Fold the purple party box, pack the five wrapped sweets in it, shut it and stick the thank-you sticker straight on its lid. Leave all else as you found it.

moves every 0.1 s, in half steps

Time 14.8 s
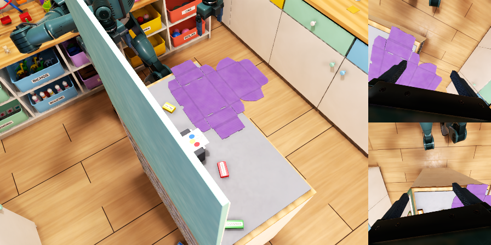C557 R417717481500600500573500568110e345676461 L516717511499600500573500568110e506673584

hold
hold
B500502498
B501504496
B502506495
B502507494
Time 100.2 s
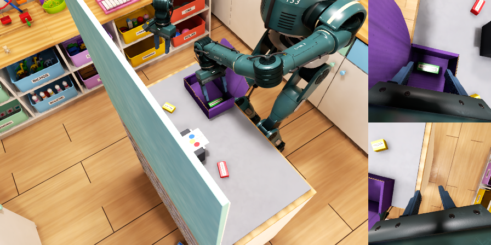C557 R461732496488598482417500556044e492680578 L518744439522589460412500452077e554674407

L537472424514510503500
L541492398519514506500
R501498496502500501532 L535496389519514506500e598484404
R504502457500500500500e483498461 L523496389517514507500
R511504407 L512498389517514505500
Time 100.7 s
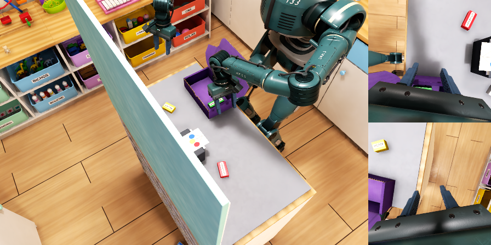C557 R462732492488598482418500557056e490680574 L527740413513595472407502463056e577669383

R516508379 L502500387519514506500
R515512375 L494504386519514506500
R515514375 L485502386517514507500
R514518377 L481504389517514507500
R516524377 L475506389517514507500
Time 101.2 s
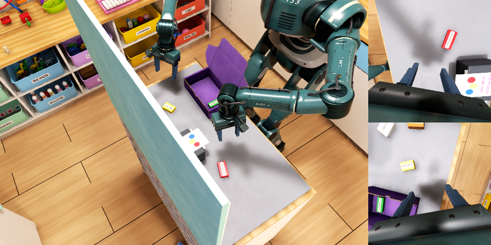C557 R466735459488598483418500557076e485683544 L526740383505599489403502475056e595671374

R516528377 L471506389517514507500
R513524402 L474506412515512506500
R509518435 L480504442509510504500
R502510467 L487502473504506501500
R498506488 L495502491
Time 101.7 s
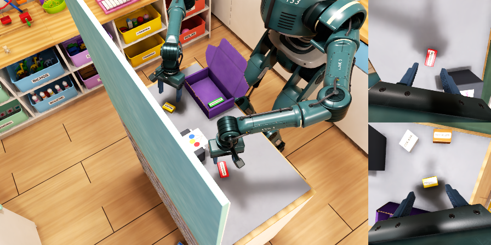C557 R470740437489598483418500557076e489685521 L521742363500600500401500485056e593675374

R498502499
hold
hold
hold
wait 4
R497526497
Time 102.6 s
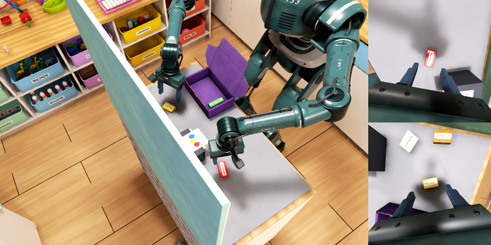C557 R470741437488598482418500557076e489685521 L520742363500600500401500485056e593675374

R493554495
R494568493
R493566491
R495552491
R496534494499500502467
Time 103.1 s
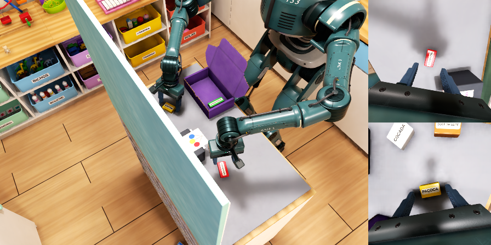C557 R468756435489598483418500557076e492693517 L520742363500600500401500485056e593675374

R497516497
hold
R500500500
hold
hold
